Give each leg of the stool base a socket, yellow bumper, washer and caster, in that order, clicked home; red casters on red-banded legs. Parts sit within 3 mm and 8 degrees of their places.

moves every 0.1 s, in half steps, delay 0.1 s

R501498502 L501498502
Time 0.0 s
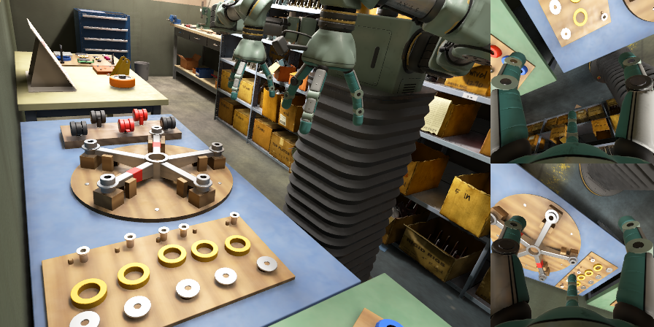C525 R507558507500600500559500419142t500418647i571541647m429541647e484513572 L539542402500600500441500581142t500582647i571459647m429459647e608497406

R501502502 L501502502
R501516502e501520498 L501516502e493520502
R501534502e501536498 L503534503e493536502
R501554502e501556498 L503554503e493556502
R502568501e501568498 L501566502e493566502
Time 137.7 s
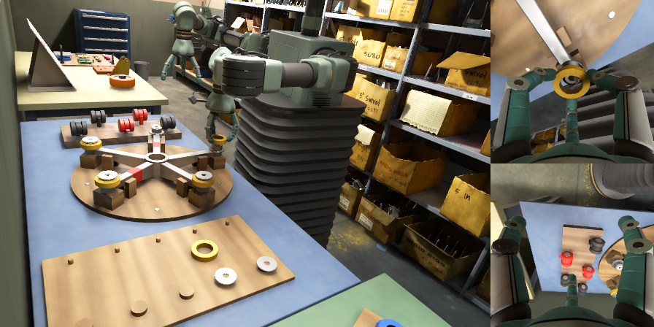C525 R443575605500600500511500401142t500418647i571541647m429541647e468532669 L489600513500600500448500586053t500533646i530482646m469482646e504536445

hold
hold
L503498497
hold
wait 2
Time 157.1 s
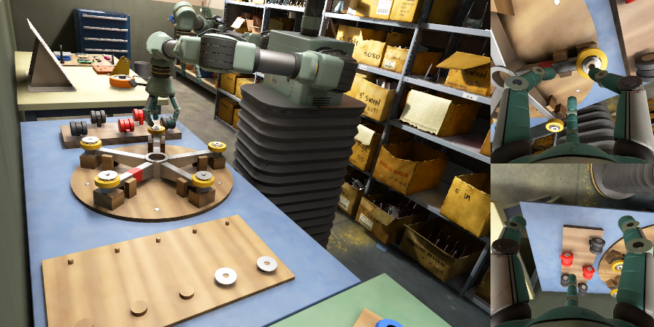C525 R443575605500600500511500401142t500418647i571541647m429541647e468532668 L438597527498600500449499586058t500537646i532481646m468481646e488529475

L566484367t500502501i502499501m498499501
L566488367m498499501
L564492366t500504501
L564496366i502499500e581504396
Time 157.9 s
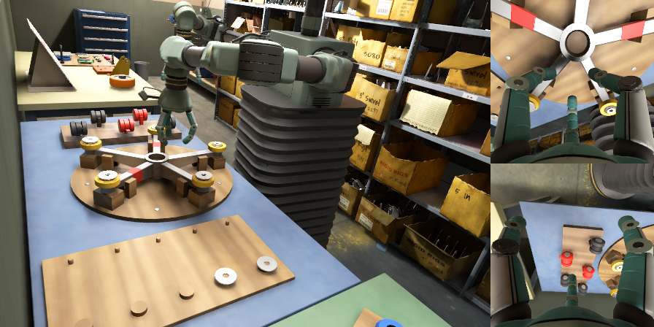C525 R443575605500600500511500401142t500418647i571541647m429541647e468532669 L459594481498600500449499586056t500537647i531482647m469482647e512526437

L564504366
L564504366
L564508366
L566510367
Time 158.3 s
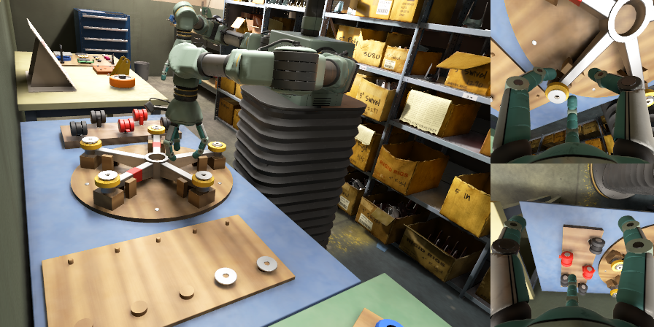C525 R443575605500600500511500401142t500418647i571541647m429541647e468532669 L470595459499600501449499586056t500537647i531482647m469482647e529526425

L566510367
L564512366498500499500
L564512368
L564516368
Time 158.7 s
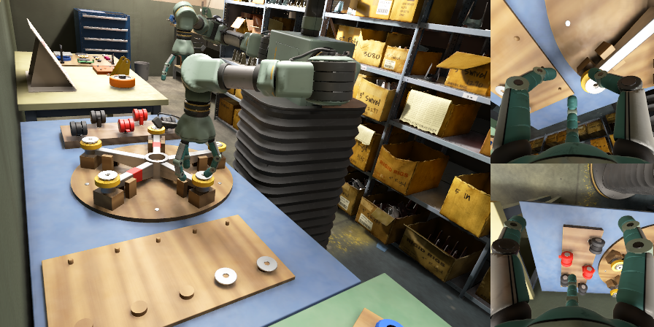C525 R443575605500600500511500401142t500418647i571541647m429541647e468532669 L480597437499600501449499586056t500537647i531482647m469482647e546527417

L563518370
L564520368
L563524370499500498500
L563528370
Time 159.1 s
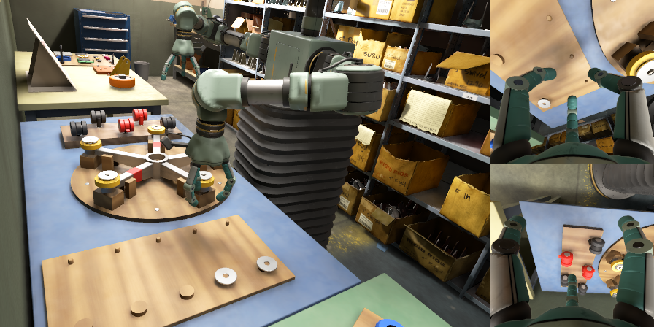C525 R443575605500600500511500401142t500418647i571541647m429541647e468532669 L488600419499600500449499586056t500537647i531482647m469482647e559529414

L563532372
L562538374
L557544383
L551550400
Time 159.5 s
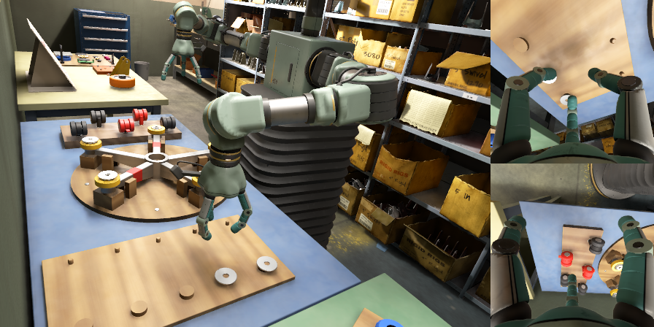C525 R443575605500600500511500401142t500418647i571541647m429541647e468532669 L500606395500600500449500586056t500537647i531482647m469482647e566532413

L537548425
L524542453
L513530477
L505520491
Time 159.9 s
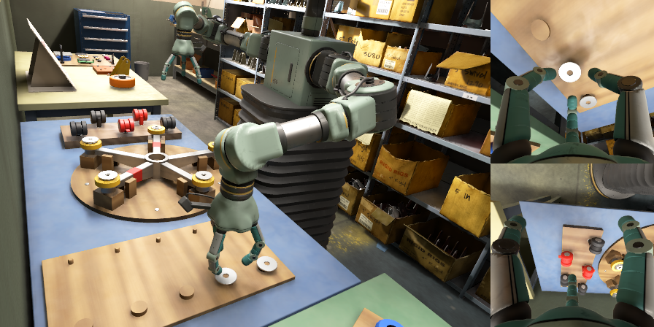C525 R444575604500600500511500401142t500418647i571541647m429541647e468532669 L506614382500600500449500586056t500537647i531482647m469482647e567536412

hold
L502502501
hold
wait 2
L501498502
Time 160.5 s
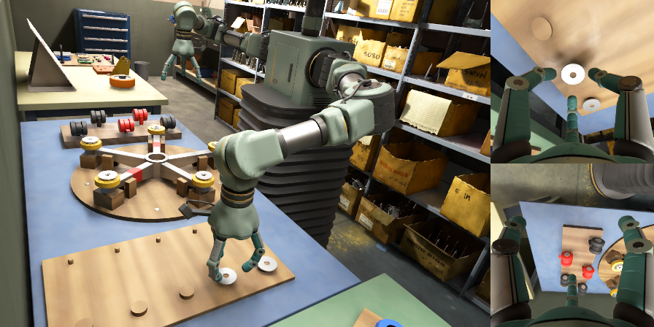C525 R444575605500600500511500401142t500418647i571541647m429541647e468532669 L506616381500600500449500586056t500537647i531482647m469482647e567538412

L501498504
hold
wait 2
L501500502
L501514504
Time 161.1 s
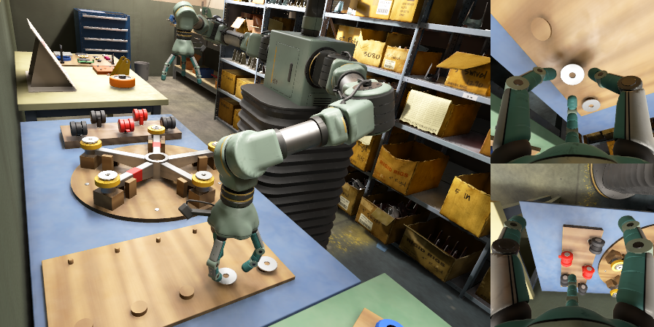C525 R444575605500600500511500401142t500418647i571541647m429541647e468532669 L506617382500600500449500586056t500537647i531482647m469482647e567538412

L499528504t500496500i497502500m504502500
L499538504t500495500i496503500
L499536502t500495500m504503500
L501524502t500495500i496502500m504503500
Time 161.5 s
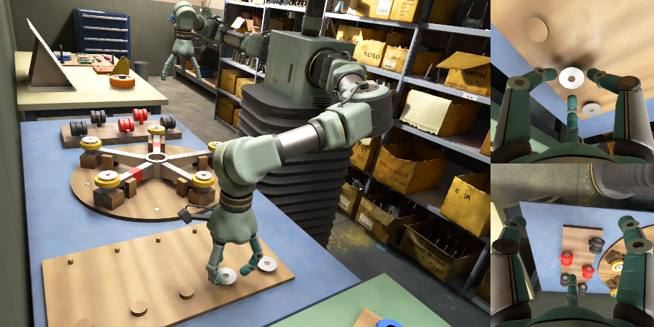C525 R444575605500600500511500401142t500418647i571541647m429541647e468532669 L505620382500600500449500586051t500533647i529483647m471483647e565539413

Lt500495500i496502500m504503500
Lt500495500i496502500m505502500
Lt500499500i499500500m501500500
Lt500496498i494503497m507503497
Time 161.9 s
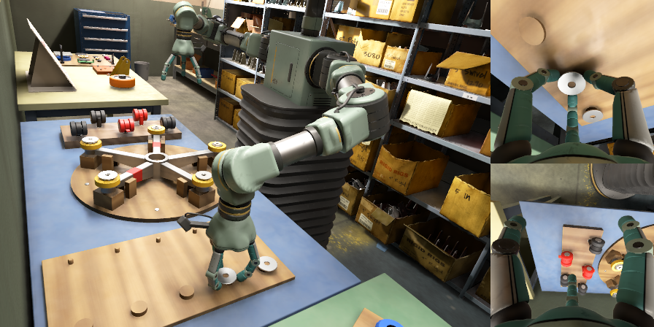C525 R444575605500600500511500401142t500418647i571541647m429541647e468532669 L505624382500600500449500586042t500528647i526485647m475486647e565541413

Lt500492497i488507495m512507495
L502494501t500489496i485509494m515508494
L501488502i486508495m514508494
L502472507
L499456518
L497438547m513507495
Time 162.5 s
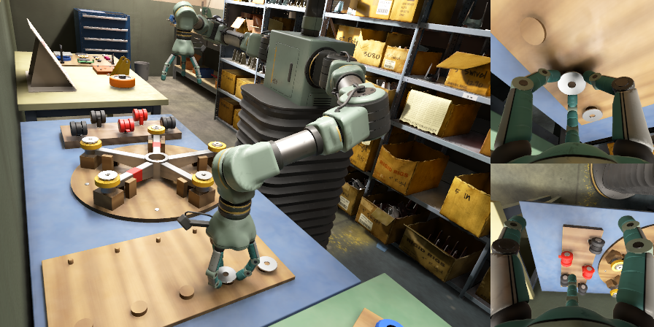C525 R443575604500600500511500401142t500418647i571541647m429541647e468532669 L505623382500600500449500586040t500528646i525486646m476487646e565540413

L493428577
L489428607
L487434623e516468500
L486444633
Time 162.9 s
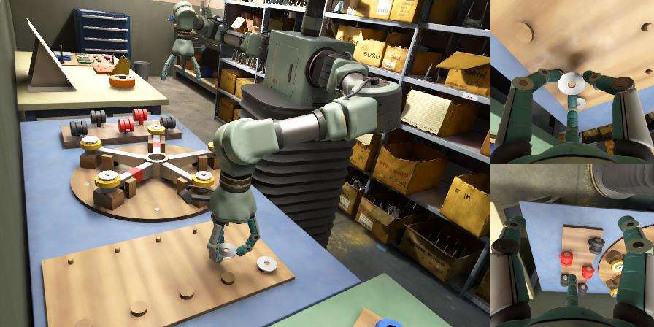C525 R444575604500600500511500401142t500418647i571541647m429541647e468532669 L504614390500600500449500586040t500528646i525486646m476487646e570536412

L485452637
L486456639
L484460641
L486464641
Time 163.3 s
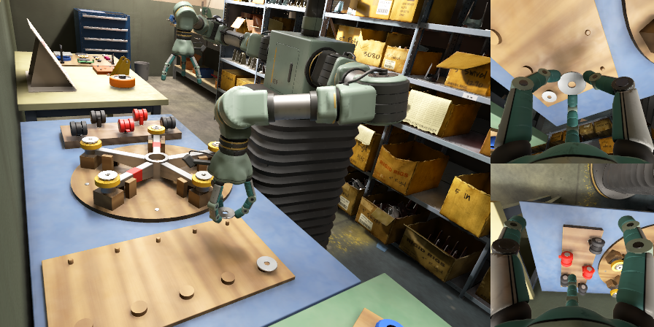C525 R443575605500600500511500401142t500418647i571541647m429541647e468532669 L501604414500600499449501586040t500528646i525486646m476487646e571532412

L486466641
L486470641
L485470643
L485474643e415482516
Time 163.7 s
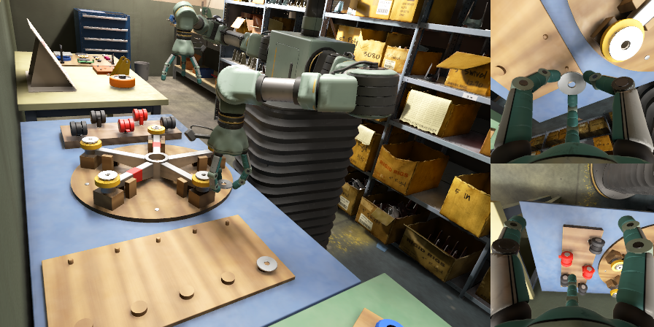C525 R443575605500600500511500401142t500418647i571541647m429541647e468532668 L499599437500600499449501586040t500528646i525486646m476487646e564530413

L485476643
L485480643
L485482643
L485484643
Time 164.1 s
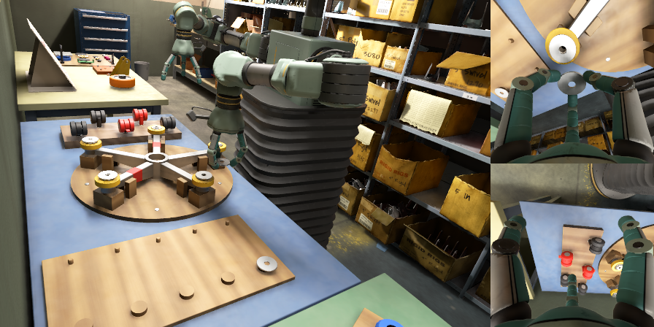C525 R443575605500600500511500401142t500418647i571541647m429541647e468532669 L496595460500600499449501586040t500528646i525486646m476487646e550527416

L485486643
L485490643
L487494644
L485500643
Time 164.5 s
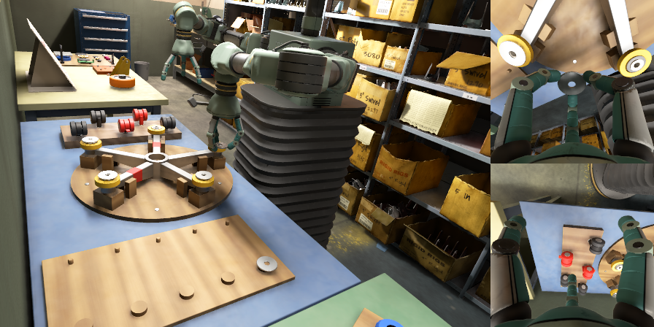C525 R443575605500600500511500401142t500418647i571541647m429541647e468532669 L493593481500600499449501586040t500528646i525486646m476487646e530526425

L486508639
L488520619
L491530593
L497532555
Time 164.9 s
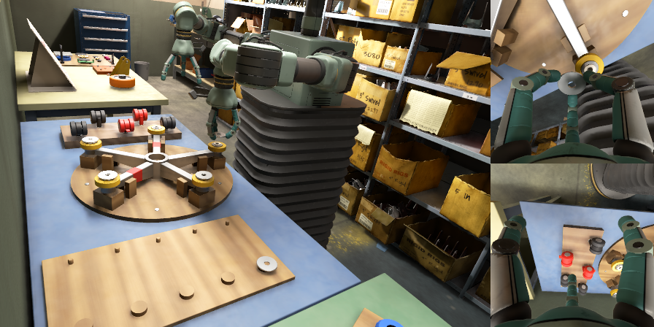C525 R443575605500600500511500401142t500418647i571541647m429541647e468532669 L490594506500600499449501586040t500528646i525486646m476487646e509528440

L501528527
L502518507
hold
hold
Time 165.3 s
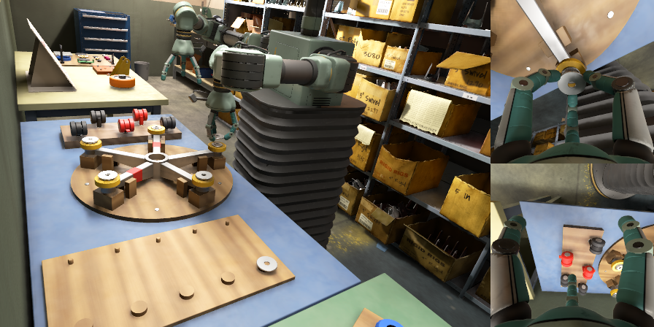C525 R443575605500600500511500401142t500418647i571541647m429541647e468532668 L489600514500600500449501586040t500528646i525486646m476487646e504533446

hold
hold
hold
hold
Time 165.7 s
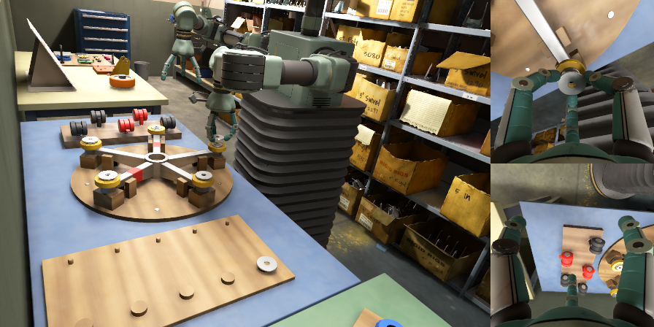C525 R443575605500600500511500401142t500418647i571541647m429541647e468532669 L489600514500600500449500586040t500528646i525486646m476487646e504533446

L503498497
hold
L503498497
hold
hold
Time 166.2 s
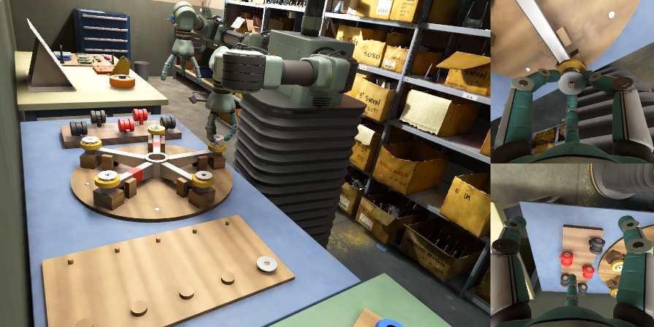C525 R443575605500600500511500401142t500418647i571541647m429541647e468532669 L489600513500600500449500586040t500528646i525486646m476487646e504533445

L505508497501500502500
L505518497501500504500
L505524497
L505520497t500492497i490505496m510505496
Lt500497499i496502499m504502499
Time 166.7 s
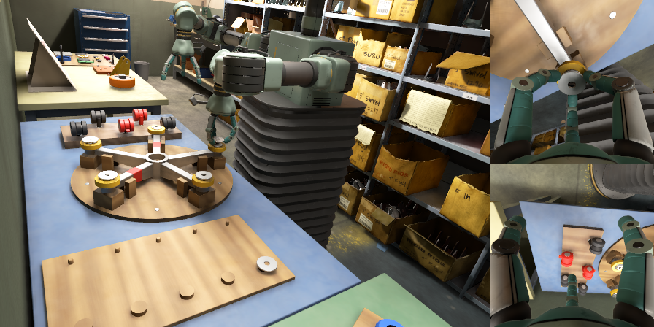C525 R443575605500600500511500401142t500418647i571541647m429541647e468532669 L489602513499600500449499586040t500528646i525486646m476487646e504535445

Lt500501500i501500500m499500500
Lt500502500i502499500m498499500
Lt500503500i502499500m497498500
Lt500503500i502498500m497498500
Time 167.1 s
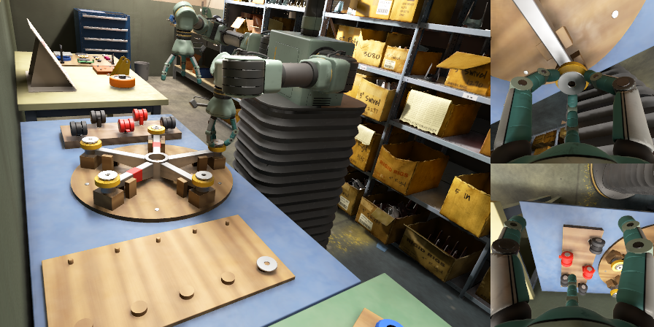C525 R443575605500600500511500401142t500418647i571541647m429541647e468532669 L490604513498600500449499586043t500529647i527485646m475486646e504536445

Li502499500m497498500
Li501500500
L502496499t500504500i502499500m496498500
L503480497i502498500m497498500
L505462489
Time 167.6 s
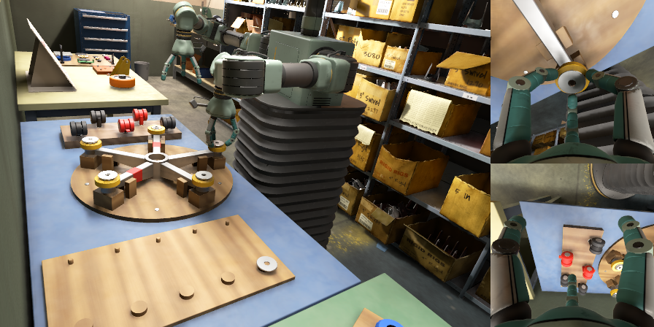C525 R443575605500600500511500401142t500418647i571541647m429541647e468532669 L490604513498600500449499586051t500533647i529484646m471484646e504536445

L511452461
L518456428
L528470393
L533482372
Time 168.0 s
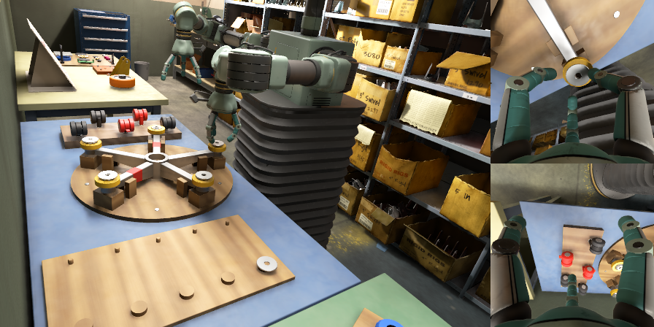C525 R443575605500600500511500401142t500418647i571541647m429541647e468532669 L490599510498600500449499586056t500536647i531482646m469482646e509531440

L539494361
L540500357
L542504358
L542508358499500498500
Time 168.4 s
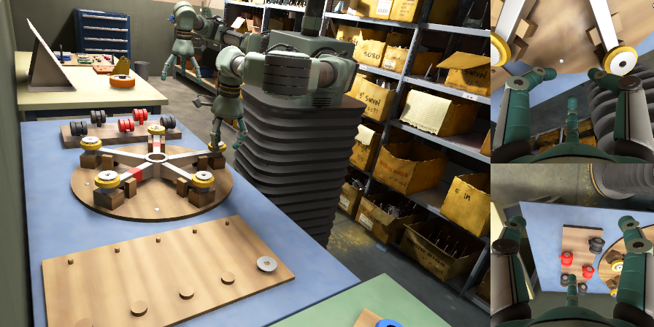C525 R443575605500600500511500401142t500418647i571541647m429541647e468532669 L496596487498600501449499586056t500536647i531482646m469482646e529529425

L543510360
L545512361
L547514362
L547516362
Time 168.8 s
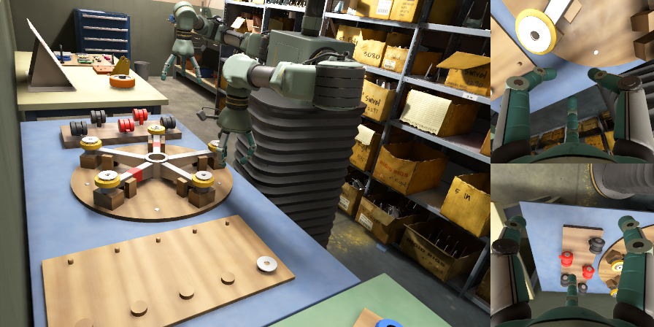C525 R443575605500600500511500401142t500418647i571541647m429541647e468532669 L502598464499600500449499586056t500536647i531482646m469482646e553529415

L549516362
L549516362
L550518365
L550522365
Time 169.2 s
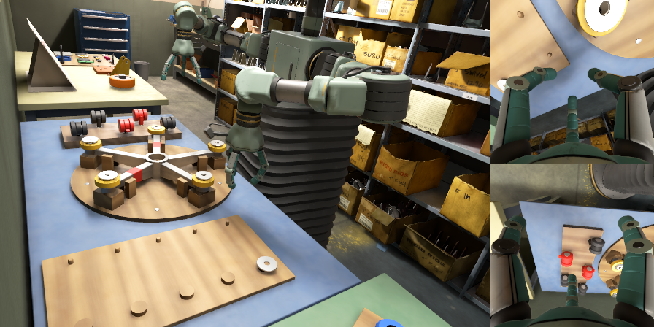C525 R444575605500600500511500401142t500418647i571541647m429541647e468532669 L510601441499600501449499586056t500536647i531482646m469482646e574532412

L552524365
L554526366
L555530368
L554534372
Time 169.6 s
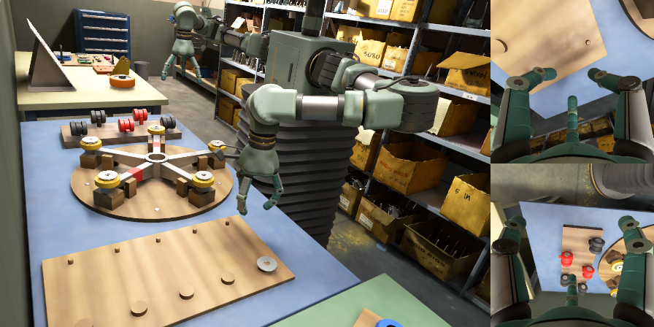C525 R444575605500600500511500401142t500418647i571541647m429541647e468532669 L518605419499600501449499586056t500536647i531482646m469482646e588535413

L548538387498500499500
L543540406
L531536434
L520530460
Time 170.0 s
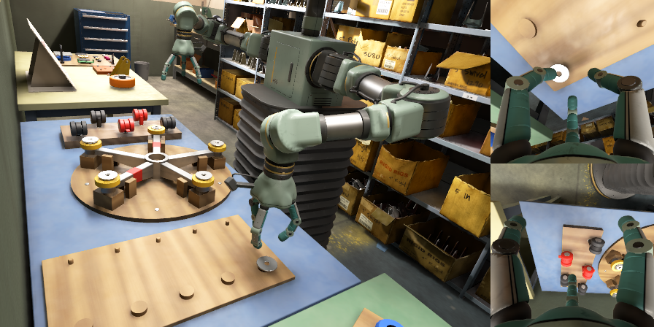C525 R444575604500600500511500401142t500418647i571541647m429541647e468532669 L526611399499600501449499586056t500536647i531482646m469482646e593537414

L510520480
L506514493
L502506499
hold
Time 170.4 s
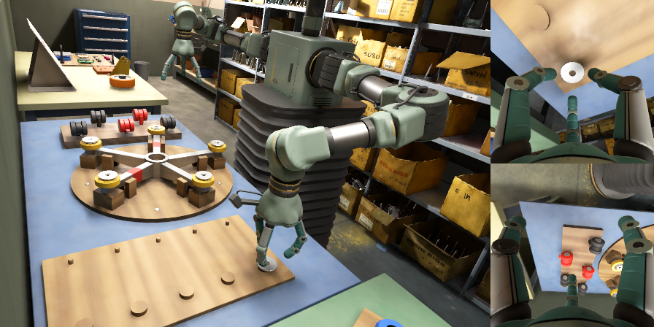C525 R444575604500600500511500401142t500418647i571541647m429541647e468532668 L528616394500600500449500586056t500536647i531482646m469482646e593538414

hold
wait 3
L501496504
L500496506
hold
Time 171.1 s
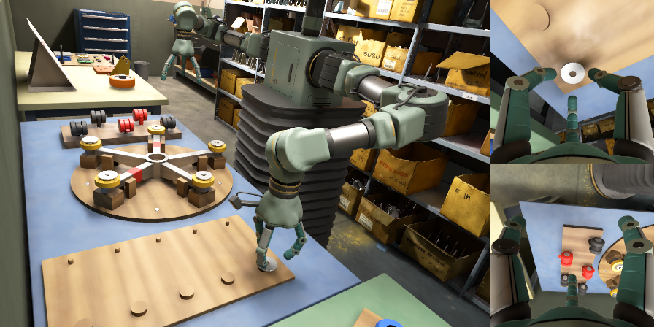C525 R444575604500600500511500401142t500418647i571541647m429541647e468532668 L528616394500600500449500586056t500536647i531482646m469482646e593538414

hold
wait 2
L498508501
Re499500498 L496518501e480496497
L496528501
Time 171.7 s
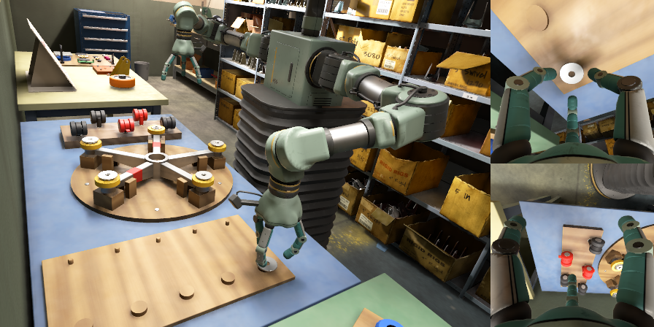C525 R444575604500600500511500401142t500418647i571541647m429541647e468532668 L528616394500600500449500586056t500536647i531482646m469482646e593538414

L498532501t500496500i497502500m503501500
L500530500t500495500i496502500m504502500
L502524501t500495500i496502500
L502512501500500500500t500495500i496502500m504502500
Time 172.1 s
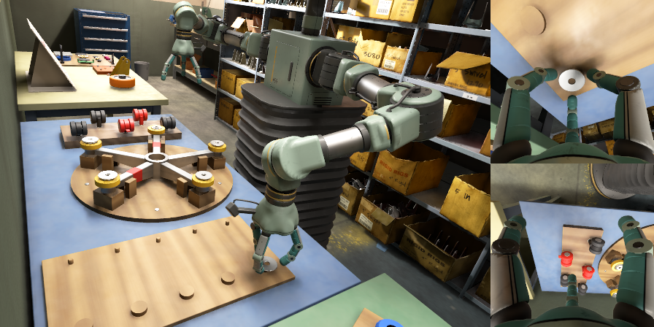C525 R443575604500600500511500401142t500418647i571541647m429541647e468532669 L527622394500600500449500586051t500533647i529483646m471483646e591538414

L501504502t500495500i496502500m504502500
Lt500495500i496502500
Lt500499500i499501500m500500501
Lt500496498i494504498m505503498
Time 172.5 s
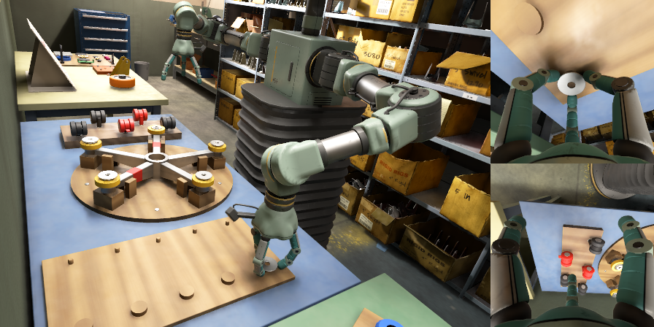C525 R444575605500600500511500401142t500418647i571541647m429541647e468532669 L527624394500600500449500586043t500528647i526484647m474484647e590538414

Lt500492497i489507496m511507496
L502494501t500489496i486509494m514509494
L501488502
L498472506m513507495
L494454515
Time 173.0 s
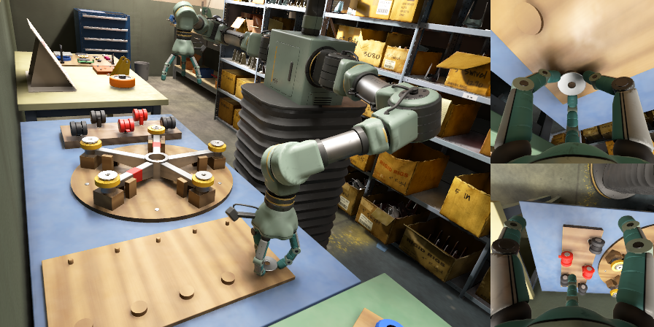C525 R444575604500600500511500401142t500418647i571541647m429541647e468532669 L527623394500600500449500586040t500528646i524485646m475486646e590538414

L477434537i488508495
L462422562
L444422588
L434430604
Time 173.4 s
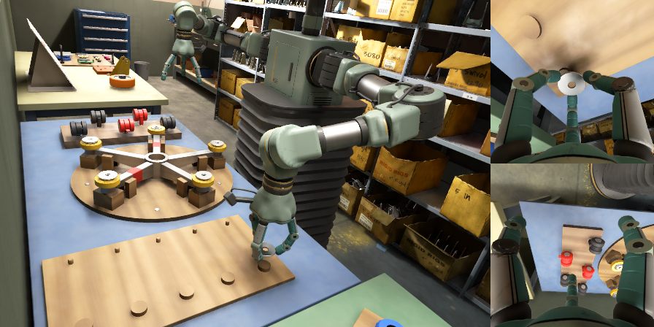C525 R444575604500600500511500401142t500418647i571541647m429541647e468532669 L524615399500600500449500586040t500527646i525485646m475486646e591537414

L427440614e433474494
L424450618
L423456620
L425460620
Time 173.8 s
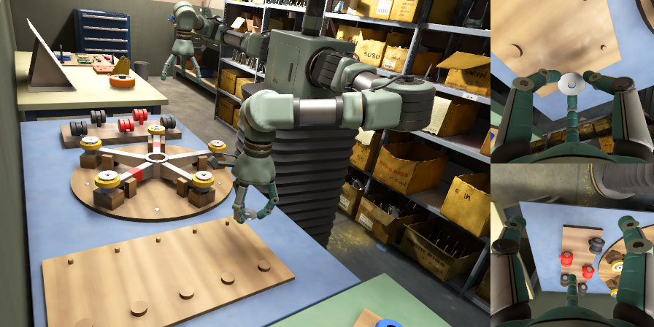C525 R443575605500600500511500401142t500418647i571541647m429541647e468532668 L513605416500600500449500586040t500527646i525486646m475486646e582533413

L423464620
L423470622
L423472622
L422474624
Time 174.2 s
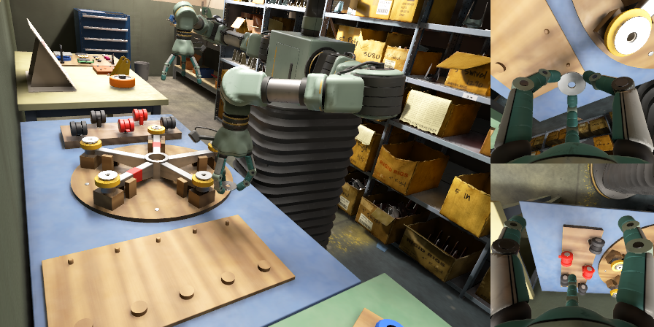C525 R443575605500600500511500401142t500418647i571541647m429541647e468533668 L502600433500600499449500586040t500527646i525486646m475486646e566529413

L422476624
L422478624
L422480624
L423482622
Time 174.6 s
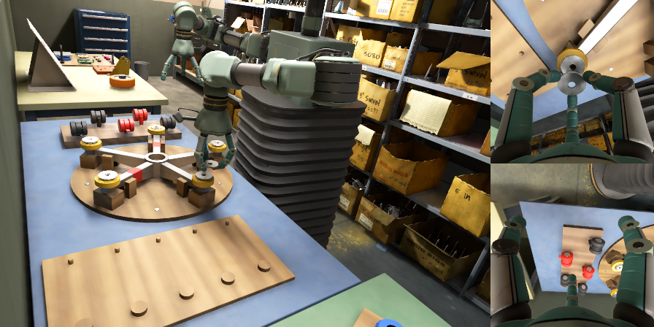C525 R443575605500600500511500401142t500418647i571541647m429541647e468533668 L487596455500600500449500586040t500527646i525486646m475486646e545527417

L422482624e373488568
L422486624
L422486624
L423488622
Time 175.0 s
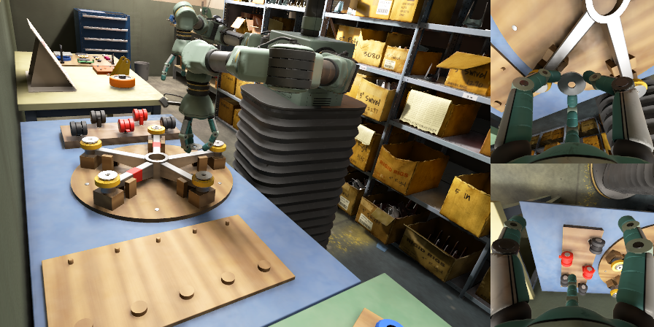C525 R443575605500600500511500401142t500418647i571541647m429541647e468533669 L475593473500600500448500586040t500528646i525486646m475486646e525525428

L423490622
L423492622
L423494622
L423496622
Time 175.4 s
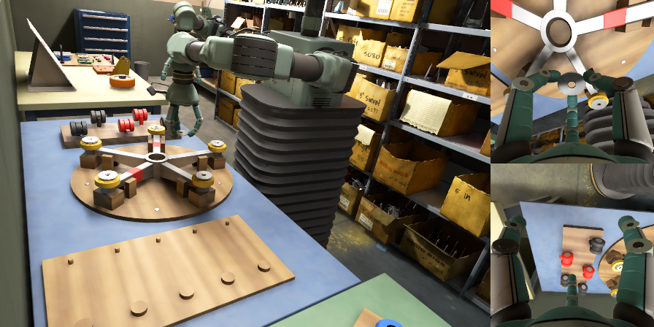C525 R443575605500600500511500401142t500418647i571541647m429541647e468533669 L460592495500600500449500586040t500528646i525486646m475486646e507524443

L423500622
L423504622
L423508622
L426514618
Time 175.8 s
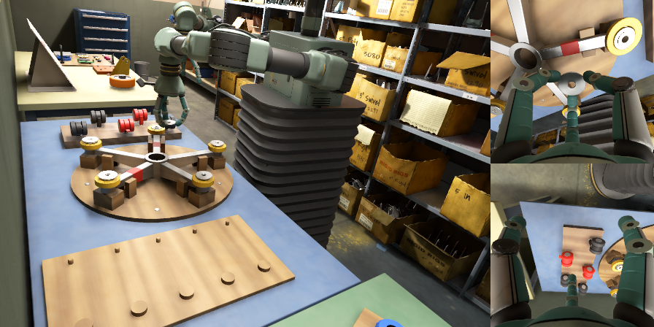C525 R443575605500600500511500401142t500418647i571541647m429541647e468533668 L449592513500600500448501586040t500528646i525486646m475486646e493525463

L436524603
L450532582
L470532550
L485528523
